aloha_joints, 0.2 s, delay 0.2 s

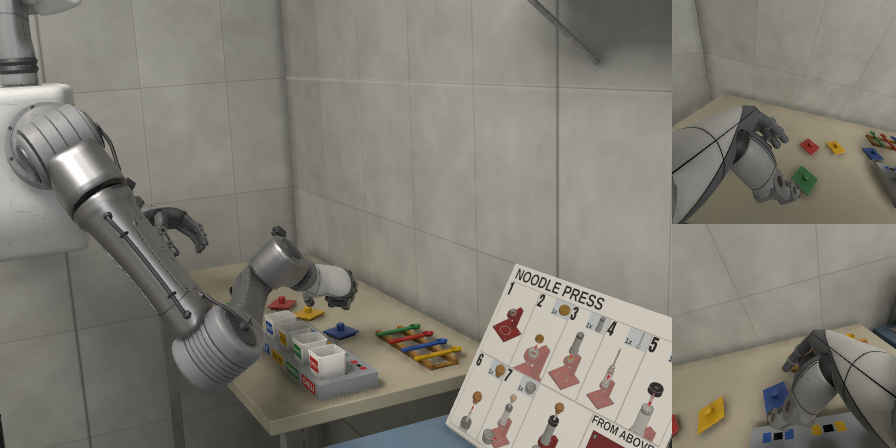R joints 23 34 -56 113 -3 -53 115, 596 -31 99, 23 70 -67, 94 -33 -3, 41, tips 12 9 134, 16 85 135, 6 47 80, -11 43 72. L joints -38 71 -7 135 7 -20 108, 406 366 160, 28 -65 -70, -92 -40 0, 63, tips 12 -11 134, 24 -91 136, 7 -90 135, -11 -91 131. Torso joints 792. Base. Camera -57 -1558 612, 39 89 -21, 91 -41 -6
[-0.661, 1.243, -0.129, 2.350, 0.118, -0.344, 1.884, 0.61, 0.012, -0.011, 0.134, 0.024, -0.091, 0.136, 0.007, -0.090, 0.135, -0.011, -0.091, 0.131, 0.407, 0.592, -0.978, 1.966, -0.060, -0.931, 2.009, 0.40, 0.012, 0.009, 0.134, 0.016, 0.085, 0.135, 0.006, 0.047, 0.080, -0.011, 0.043, 0.072, 0.792, 0.000, 0.000, 0.000]

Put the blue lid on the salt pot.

[-0.662, 1.242, -0.128, 2.352, 0.117, -0.345, 1.884, 0.61, 0.012, -0.011, 0.134, 0.024, -0.090, 0.136, 0.007, -0.090, 0.135, -0.011, -0.091, 0.131, 0.397, 0.462, -0.969, 1.793, -0.179, -0.924, 2.070, 0.22, 0.013, 0.019, 0.133, 0.017, 0.076, 0.134, 0.006, 0.047, 0.079, -0.011, 0.044, 0.071, 0.792, 0.000, 0.000, 0.000]
